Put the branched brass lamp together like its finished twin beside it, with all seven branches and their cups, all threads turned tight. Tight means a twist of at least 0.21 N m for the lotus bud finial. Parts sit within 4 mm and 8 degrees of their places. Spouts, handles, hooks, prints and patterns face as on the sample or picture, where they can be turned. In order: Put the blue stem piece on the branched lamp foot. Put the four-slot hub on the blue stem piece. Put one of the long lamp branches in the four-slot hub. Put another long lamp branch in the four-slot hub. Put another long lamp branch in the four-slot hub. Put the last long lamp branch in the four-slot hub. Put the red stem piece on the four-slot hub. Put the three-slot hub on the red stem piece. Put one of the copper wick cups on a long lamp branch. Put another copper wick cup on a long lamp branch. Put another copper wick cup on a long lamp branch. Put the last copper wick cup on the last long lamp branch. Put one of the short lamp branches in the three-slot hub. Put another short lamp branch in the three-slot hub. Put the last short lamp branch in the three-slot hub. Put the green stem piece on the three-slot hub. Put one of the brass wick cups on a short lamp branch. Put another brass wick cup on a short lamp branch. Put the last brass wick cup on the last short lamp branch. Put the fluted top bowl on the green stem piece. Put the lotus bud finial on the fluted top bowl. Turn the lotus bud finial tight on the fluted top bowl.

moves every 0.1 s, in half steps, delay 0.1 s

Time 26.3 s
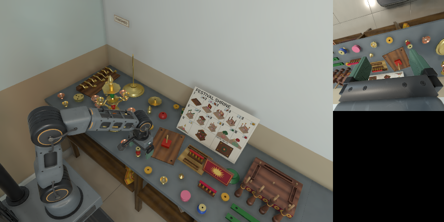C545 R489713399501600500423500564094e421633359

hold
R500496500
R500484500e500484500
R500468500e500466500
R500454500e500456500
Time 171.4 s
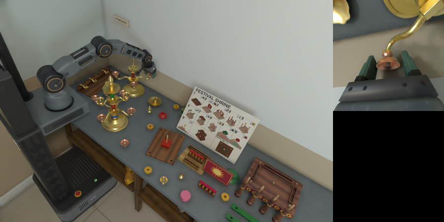C545 R493742590521594528421500561061e424659528

hold
R500478500
R499458497
R502456485497500501500
R502468467497498501500
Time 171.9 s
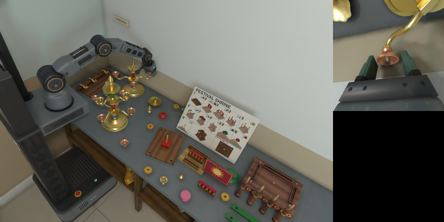C545 R493739591521594528421500561061e423656528

R506476439
R508478413500496500500
R508484395500494500500
R510488391500494500500
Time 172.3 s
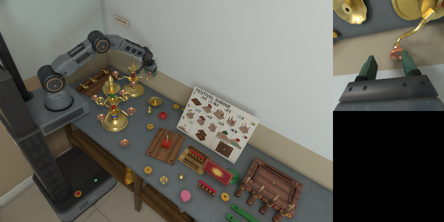C545 R494732578520594527420500560061e423647521

R510492389500494500500
R510494389502494501500
R509496390502494501500
R509500390500494500500
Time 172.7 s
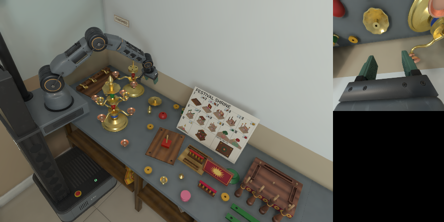C545 R496730555519594529417500556061e423638509

R507504389501492498500
R507508389501492498500
R505514388500494500500
R504518390500494500500
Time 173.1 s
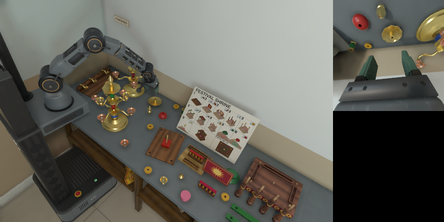C545 R498731531519593531414500552061e424634498

R501522391500494500500
R498526393500494500500
R493530393500494500500
R488532395500494500500
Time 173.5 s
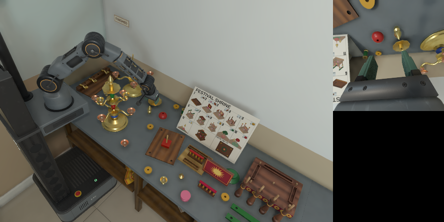C545 R499735508517593532412500548061e426634486

R481534395500494500500
R473536398
R463536402500496500500
R454536406
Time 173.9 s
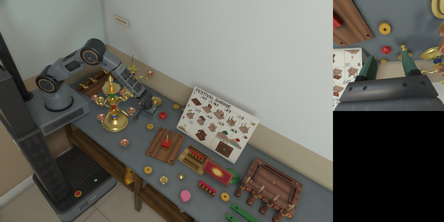C545 R496742488516593533410500544061e428637475

R446538412498496499500
R435542420
R427546429499498502500
R421548440499496502500
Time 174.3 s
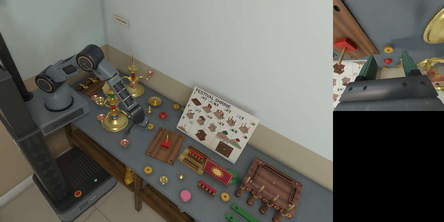C545 R484751466516593533409501542061e427638464

R421552453497496501500
R426552465497496501500
R444540478497496501500
R464528487
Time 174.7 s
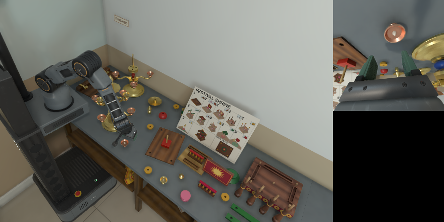C545 R468762455514593533408500539061e425640455

R481514496
R494504499499500502500
hold
R500500500
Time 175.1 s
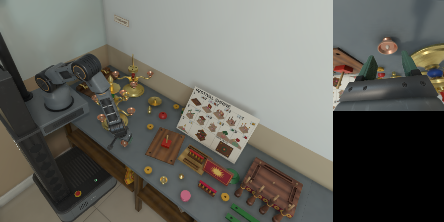C545 R463766454514594532408501538061e425642452

R500500500
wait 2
R498514499
R498528499
R498538499
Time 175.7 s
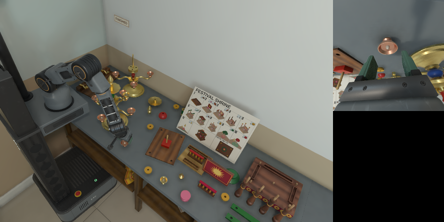C545 R463767453513594532408500538061e426642452

R498536499
R498530499
R500522500
hold
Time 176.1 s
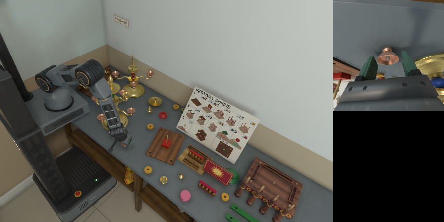C545 R463774453513594532408500538061e428648451

R500504500
R500500500
R500500500500500500460
R500500500500500500460
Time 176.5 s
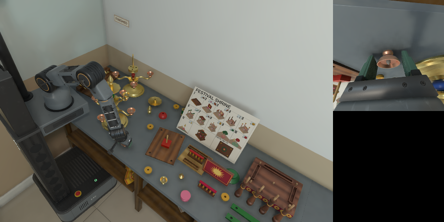C545 R463776453513594532408500538061e429650450

R500500500500500500460
R500500500500500500460
R500500500500500500460
R500500500500500500490
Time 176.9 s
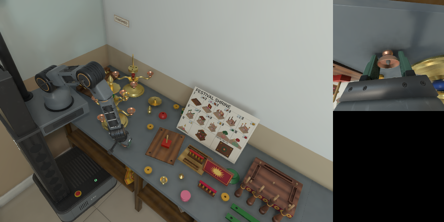C545 R463776453513594532408500538046e429650450

R500500500500500500490
R500500500500500500490
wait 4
R499478502500500500507
R499452502498502499500
R500426504497504501500
R500410512496506503500
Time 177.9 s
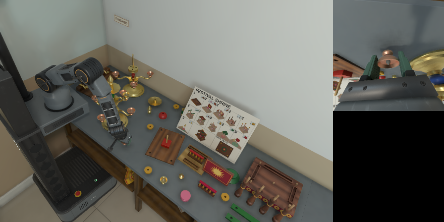C545 R463769453514594531408501539046e427646451

R500398521499506502500
R499394527499506502500
R499396531
R500398537502502501500
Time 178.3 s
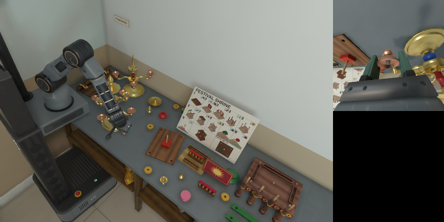C545 R462747458514595528410501543047e417629459

R502398542503502499500
R501398544503504499500
R503402548
R503404552503502499500
